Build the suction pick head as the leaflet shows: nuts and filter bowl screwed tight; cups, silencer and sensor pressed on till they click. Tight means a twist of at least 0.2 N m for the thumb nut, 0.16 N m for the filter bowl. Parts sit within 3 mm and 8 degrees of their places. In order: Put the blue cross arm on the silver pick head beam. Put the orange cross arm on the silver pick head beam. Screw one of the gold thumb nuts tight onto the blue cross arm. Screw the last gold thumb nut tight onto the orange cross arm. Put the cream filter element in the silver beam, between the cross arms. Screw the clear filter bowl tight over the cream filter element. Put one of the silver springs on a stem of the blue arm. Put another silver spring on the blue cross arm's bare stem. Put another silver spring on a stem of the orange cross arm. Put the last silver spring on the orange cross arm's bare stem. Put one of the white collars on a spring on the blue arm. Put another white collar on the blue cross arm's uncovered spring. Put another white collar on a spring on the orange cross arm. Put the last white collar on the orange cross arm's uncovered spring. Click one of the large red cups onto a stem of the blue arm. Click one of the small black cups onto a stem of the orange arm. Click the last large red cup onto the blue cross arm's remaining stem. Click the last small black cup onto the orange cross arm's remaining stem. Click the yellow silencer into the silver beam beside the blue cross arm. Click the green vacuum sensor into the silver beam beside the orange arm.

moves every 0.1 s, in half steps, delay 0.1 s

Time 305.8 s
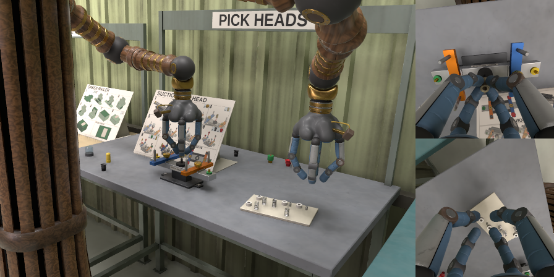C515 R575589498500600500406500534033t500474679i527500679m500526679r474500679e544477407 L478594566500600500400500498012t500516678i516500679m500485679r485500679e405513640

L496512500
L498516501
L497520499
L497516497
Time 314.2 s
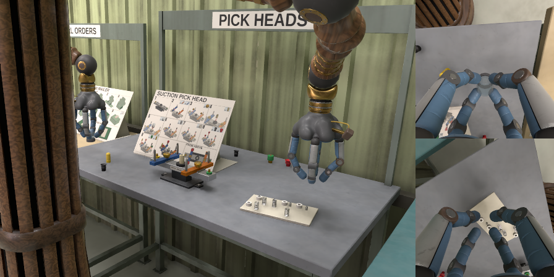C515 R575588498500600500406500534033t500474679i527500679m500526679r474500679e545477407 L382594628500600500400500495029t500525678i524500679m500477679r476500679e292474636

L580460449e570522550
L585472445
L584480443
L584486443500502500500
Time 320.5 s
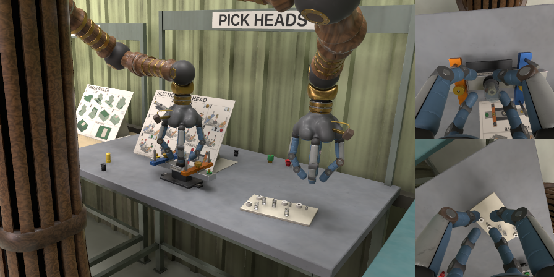C515 R575589498500600500406500534033t500474679i527500679m500526679r474500679e544477407 L482597562499600501400499496050t500535679i535500679m500466679r458504680e409517635

L485498566r505497499e457486530
L456500553t500491498r501499500e442492532
L435500511t500493498e450502520
L441500471t500499499i495505498r499501500e481510502
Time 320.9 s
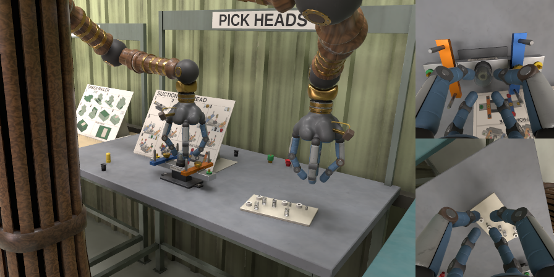C515 R575589498500600500406500534033t500474679i527500679m500526679r474500679e545477406 L478597571500600499400500496050t500535679i542493681m500465679r466499679e399516641

L468500444t500501500i491505497e517516484
L509500437i496502499e550516469
L540502447i499501500m509508498e563512463
L557500490m506508497e549496478
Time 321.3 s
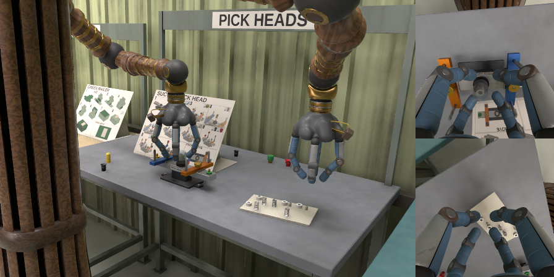C515 R575589498500600500406500534033t500474679i527500679m500526679r474500679e544477407 L475597562500600500400500496054t500535679i534500678m498462680r462503679e406519636

L555498526i501500500m501502499r506495499e524486496
L525500552r511489498e488486516
L486500567m499499501r505496499e457486530
L457500550t500491498r501498500e442494532
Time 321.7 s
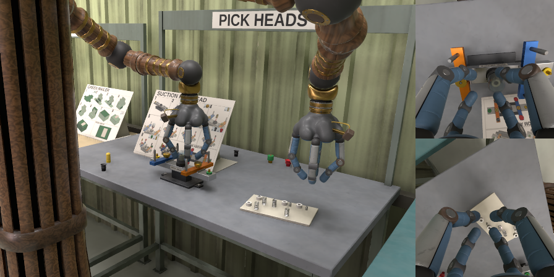C515 R575589497500600500406500534033t500474679i527500679m500526679r474500679e545477407 L483597568498600500400498496058t500543681i535500679m501466678r465501679e404516638

L434500510t500493498e450502520
L440500470t500498500i495504499r499501500e479512503
L467500445t500501500i491505498e516516482
L509500437i496502499e550516469
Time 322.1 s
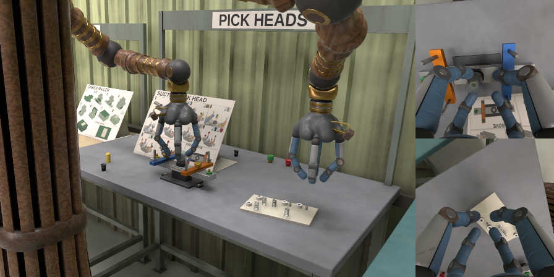C515 R575588498500600500406500534033t500474679i527500679m500526679r474500679e544477406 L473597568501600500400501496055t500534679i537499679m495460680r465500679e399518640

L540502447i499501500m505509498e563510465
L557500490m504507498e549498478
L556498528m501502499r507495499e524488496
L524500553r511489498e488486516
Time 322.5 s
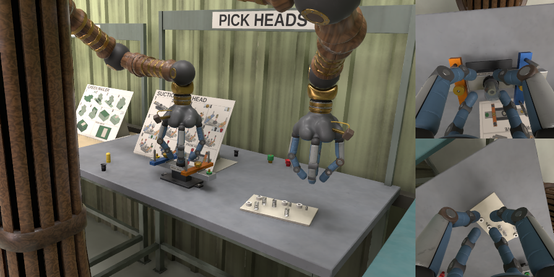C515 R575589498500600500406500534033t500474679i527500679m500526679r474500679e545477407 L482597562499600501400499496051t500535679i535500679m500465679r459505680e409518635

L485498566t500497499r505496499e457486530
L457500550t500490497r501498499e443492530
L434500510t500493498e450502520
L440500470t500499500i495505499r499501500e479512503
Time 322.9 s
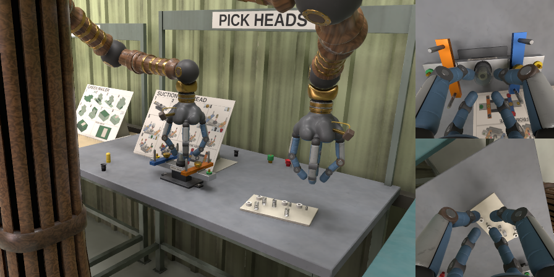C515 R575589498500600500406500534033t500474679i527500679m500526679r474500679e545477406 L478596571500600499400500496050t500535679i542492681m500465679r466499679e398517641

L466500443i491506497e516518482
L508500435i496503499e550514469
L541502449i499501499m505509498
L557500490i500501500m504507498
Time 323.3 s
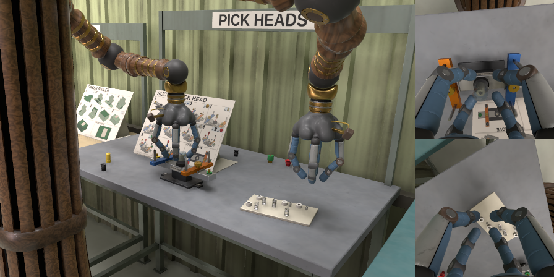C515 R575588498500600500406500534033t500474679i527500679m500526679r474500679e544477407 L475597562500600500400500496053t500535679i535500679m499462679r462503679e406520636

L556500528i501500500m501502500r506495499
L524502553m501500500r511493497
L486498567r505497499e457484532
L456500548t500490497r501498499e445488533
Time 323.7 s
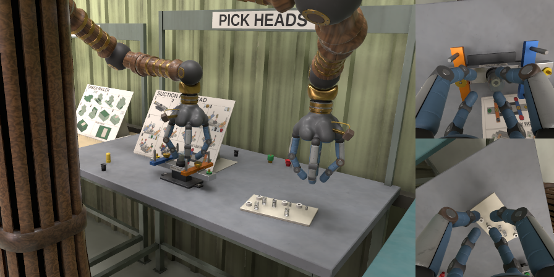C515 R575589497500600500406500534033t500474679i527500679m500526679r474500679e545477407 L483597568498600500400498496058t500543681i535500679m500465679r465502679e404517638

L435500511t500493498r499499500e450500520
L440500470t500499499i495504499e478512501
L466500443t500501500i490505498e515518485
L509498437i495502499e550516469
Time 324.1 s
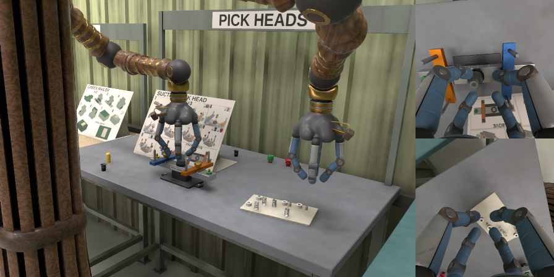C515 R575589498500600500406500534033t500474679i527500679m500526679r474500679e545477406 L473597568500600500400500496054t500534678i537499679m493460680r465500678e399519639

L543500448i499501500m507508499e563510465
L556500488m507508498e549496478
L555500526m502502499r507495499e524488496
L525500552r511491498e489484516
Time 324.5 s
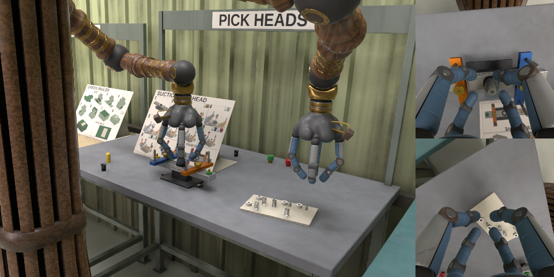C515 R575589498500600500406500534033t500474679i527500679m500526679r474500679e544477407 L480597561499600501400499496051t500535678i535500679m498465679r456511680e407520635

L486498567m500499500r505496499e457486532
L456500559t500492498r501497500e440492533
L435500516t500492498r499498500e448500521
L441500471t500498500i497504499r499500500e481510502
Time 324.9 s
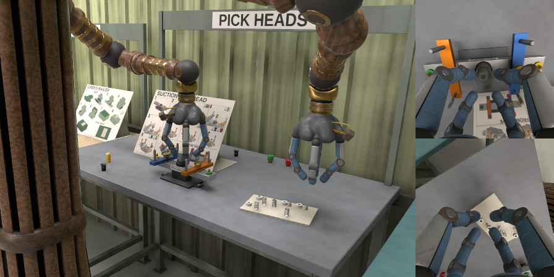C515 R575589498500600500406500534033t500474679i527500679m500526679r474500679e545477406 L480597571500600500400500496051t500536679i538494680m500465679r466500679e400518639

L463500442t500501500i492515498e515518485
L507498438e548514470
L542500446t500501500i499502500m507506499e563508465
L555500486m507507498e551496477
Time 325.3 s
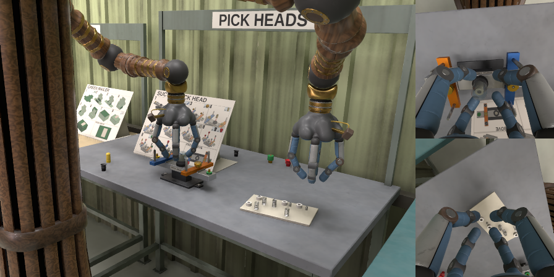C515 R575588498500600500406500534033t500474679i527500679m500526679r474500679e544477407 L474597563500600500400500495056t500535679i535500678m492459680r465500679e401520637

L556500528m503502499r507495498e525488498
L529500555m502500500r510485498e488486516
L490498561e460486529
L472500536t500492498r501498500e465494520
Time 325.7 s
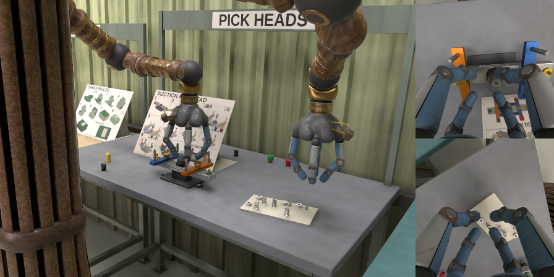C515 R575589497500600500406500534033t500474679i527500679m500526679r474500679e544477406 L483597564498600499400498496058t500542681i535500679m500465678r464501679e407519635

L467500484t500491497e489508500
L477498473t500498499r499501501e504508494
Le505502498
L496498495t500501501
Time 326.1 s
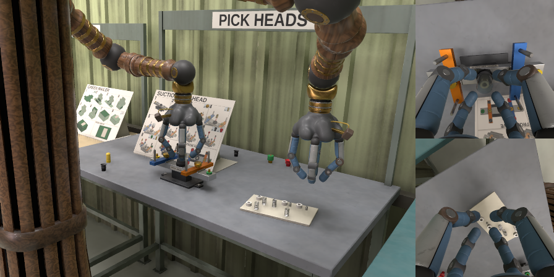C515 R575589498500600500406500534033t500474679i527500679m500526679r474500679e545477407 L478597567500600500400500496050t500534678i535500679m500465679r465499679e403519637

hold
hold
hold
hold
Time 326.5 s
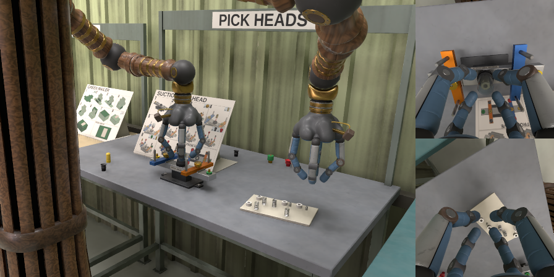C515 R575589498500600500406500534033t500474679i527500679m500526679r474500679e545477407 L478597566500600500400500496051t500535679i535500679m500465679r465500679e402519637

L496498500
hold
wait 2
L496504502t500498500i498500500m500501500r502500500
L496506502t500496498i495500498m500505498r506500498
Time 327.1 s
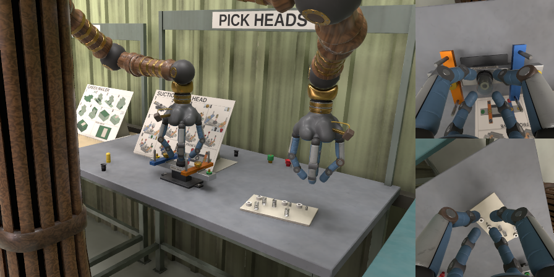C515 R575589498500600500406500534033t500474679i527500679m500526679r474500679e544477406 L478597566500600500400500496051t500535679i535500679m500465679r465500679e402520637

L497504499t500497500i498500500m500502500r503500500
Lt500498499i498500499m500502499r502500499
Lt500497499i495500498m500504498r505500498
Lt500501500i501500500m500499500r500501500
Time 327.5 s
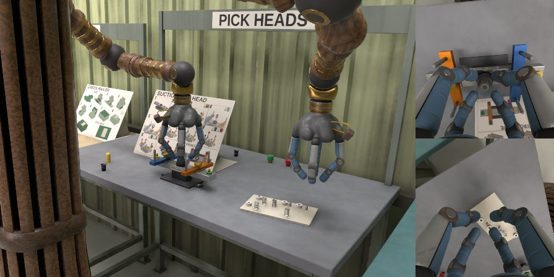C515 R575589498500600500406500534033t500474679i527500679m500526679r474500679e544477406 L478598566500600500400500496043t500531678i531500677m500469677r470500678e402520637

Lt500498499i497500499m500503499r504500499
Lt500496499i494500498m500506498r506500498
Lt500493497i490500496m500510496r510500496
L497498499m500508497
Lt500504502i506500503m500494503r495500502
Lt500503502i502500502m500497502r499500501
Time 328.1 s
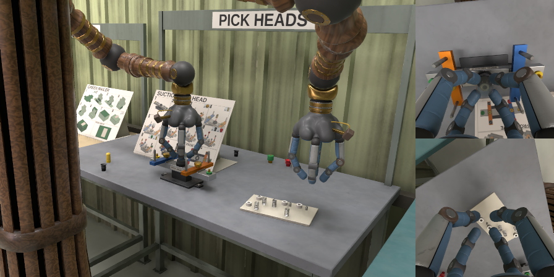C515 R575589498500600500406500534033t500474679i527500679m500526679r474500679e544477406 L478598566500600500400500496031t500525676i525501675m500475675r475500676e402520637

Lt500500501i498499500m500501500r503500499
Lt500502502i503500502m500498502r496500502
Lt500498502i498500502m500501502r497500502
Lt500497501i499500502m500500502r496500502
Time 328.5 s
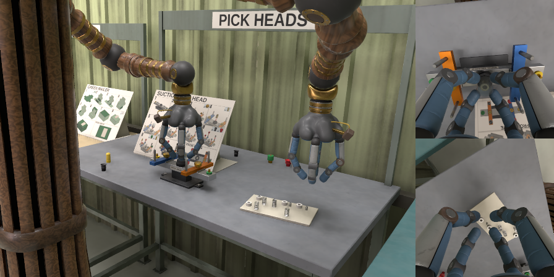C515 R575589498500600500406500534033t500474679i527500679m500526679r474500679e544477406 L478598566500600500400500496038t500529679i528500678m500471678r471500678e402520637

Lt500495500i496500501m500504501
Lt500494500i494500500m500505500
Lt500497500i494500500m500505500
Lt500500499i498500499m500503499
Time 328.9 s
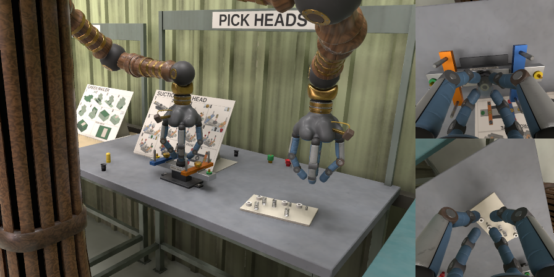C515 R575589498500600500406500534033t500474679i527500679m500526679r474500679e545477407 L478598566500600500400500496030t500524680i524500680m500474680r470500679e402520637

Lt500496497i495500497m500506497r505500498
Lt500492496i490500494m500510495r509500496
Li491500495m500509495
Lt500493497
L498498501500516500500
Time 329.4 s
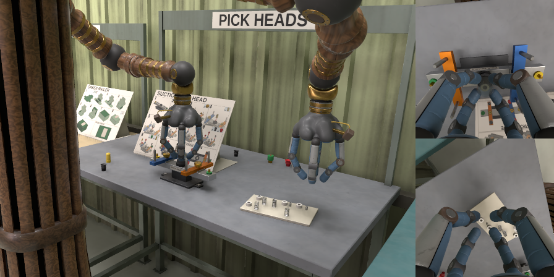C515 R575589498500600500406500534033t500474679i527500679m500526679r474500679e545477407 L478598566500600500400500496029t500524679i523500679m500475679r474500677e402520637

L498498501500548500500
L498498501499570498500i491501496m502509496e527452516
L498498501499578498500t500492496m505510495r507497497
L499498503500578500500i490505496m507511495r509495497
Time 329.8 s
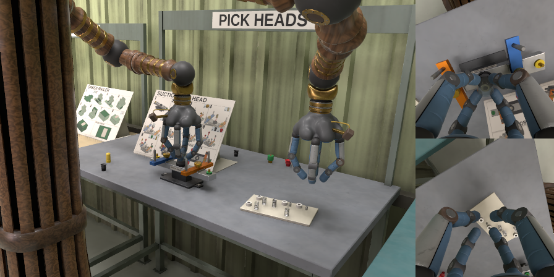C515 R575589498500600500406500534033t500474679i527500679m500526679r474500679e545477407 L478598566500600500406500534029t500524679i522497678m495475678r473504677e406512640

L500498500500578500500t500491496i489508495m509512495r509492497e529450511
L498498501500578500500i490510495r509492496
L499498503499580498500m508511495
L500498500499580498500i490511495m511511495r508491496e527452507
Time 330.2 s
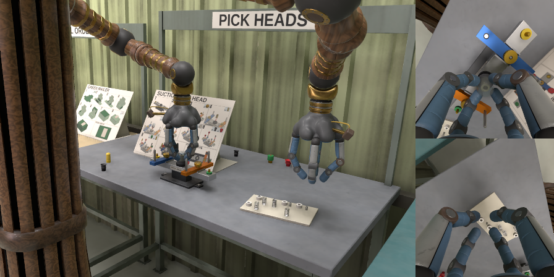C515 R575589498500600500406500534033t500474679i527500679m500526679r474500679e545477407 L478598566500600500441500581028t500524679i522494678m494477678r474504678e412502642

L498498501500580500500m512509495r506494497
L498498501500562500500
L498498501500530500500
hold
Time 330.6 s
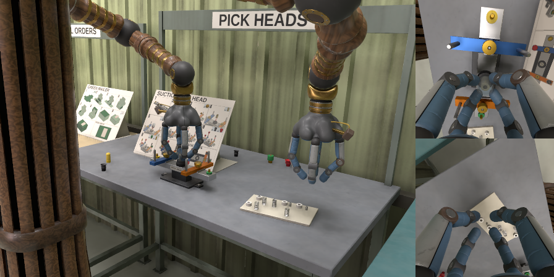C515 R575589498500600500406500534033t500474679i527500679m500526679r474500679e545477407 L478598566500600500485500599029t500525680i522496678m501477678r474499677e416495643

Lt499489494m502508496r509496496
hold
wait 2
L501498502499524498500m501508497r509497496
L501498502499564498500
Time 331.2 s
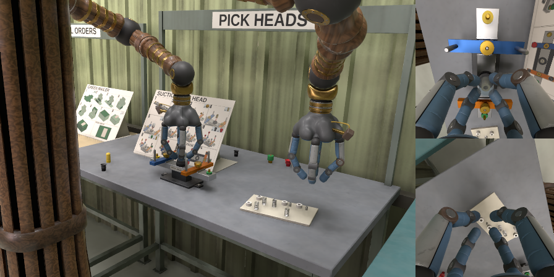C515 R575589498500600500406500534033t500474679i527500679m500526679r474500679e545477407 L478598566500600500489500599028t500525679i521496678m502477678r474500678e416494643

L500498500500590500500e535448495
L500498500500596500500
L502498499500590500500m508509496r509493496
L500498500500580500500e527460492
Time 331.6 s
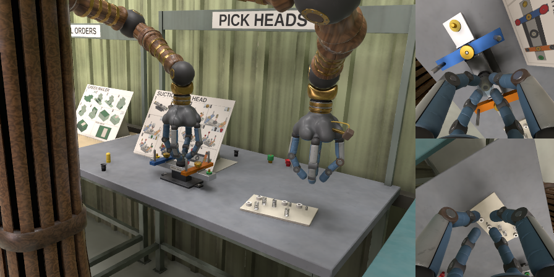C515 R575589498500600500406500534033t500474679i527500679m500526679r474500679e545477407 L478598566499600500550500586029t500525679i522494678m498477678r474501677e422484643

L502498499499570498500
L499498498499560498500
L499498498499550498500t499490495i488511494m510510495r507492496
L499498498499542498500t499489495m510509495r506496497e516476493
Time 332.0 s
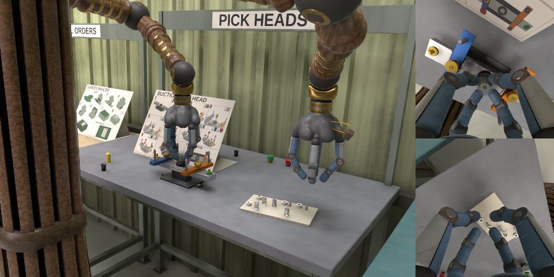C515 R575589498500600500406500534033t500474679i527500679m500526679r474500679e544477407 L478598566500600500585500553029t500525679i523494679m498477679r476499677e426478642

L499498498500536500500
L501498497500530500500
L501498497499526498500
L498498496499524498500
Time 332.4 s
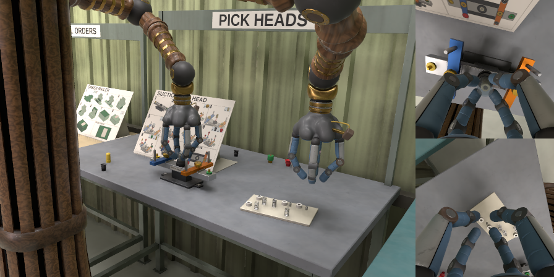C515 R575589498500600500406500534033t500474679i527500679m500526679r474500679e544477407 L478598567500600500595500532029t500524679i522495678m499476679r474500677e428474641

L498498496500520500500
Lt499490496m508511495r509493496
L498498495
hold
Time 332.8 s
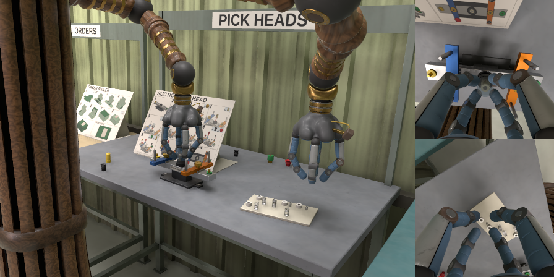C515 R575589498500600500406500534033t500474679i527500679m500526679r474500679e544477406 L478598567500600501597500523029t500524679i522495678m498475679r474501677e429473640

hold
R485498500500506500500t500505499i495500500m500495499r504500500 L498498495t500495497i495504497m504506497r505496498
R471498500500514500500 L498496495t500501500i500499500m500501500r501500500
R458498499500520500500t500504500m500496500r504500500 Li501500500m500499500r499500500
R449502499500526500500t500503499i495500498m500495498r505500498 L497494497t500501500i501501500m500498500r498500500
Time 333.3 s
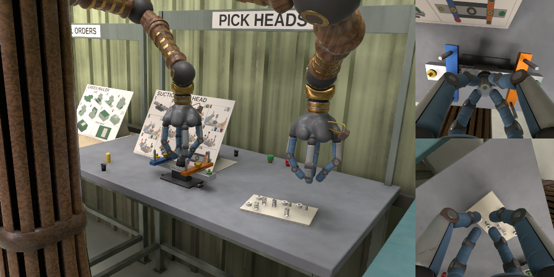C515 R571589498500600500409500541025t500478678i523500679m500522678r477500679e543478405 L478598566500600500598500522031t500525679i524494679m498474679r474501678e429473640

R445522498500528500500t500500501i499500500m500499500r501500500 L497480497t500502500i501501500r497500500
R445546500500528500500e487548499 L495464502t500502499i501501499m500497499r496500500
R461564502500520500500e491554509 L481458522500496500500t500506500i505503499m501496500r495500501
R478570501500510500500m500501501e496550515 L466462546500488500500t500504499i506504499m502497500r497499501
